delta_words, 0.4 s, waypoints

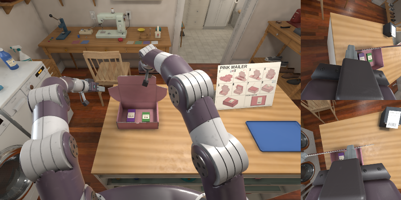R -6 483 632, 0 84 54, 100 0 0, 0. L -286 598 643, 44 68 59, 90 -34 -28, 0. Base. Head 0 47. Camera 1650, 0 73 68, 100 0 0

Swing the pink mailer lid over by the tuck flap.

R down 10 near 40 tipaway 0 open 1 L left 1 up 1 tipaway 0 B500501500 E500500
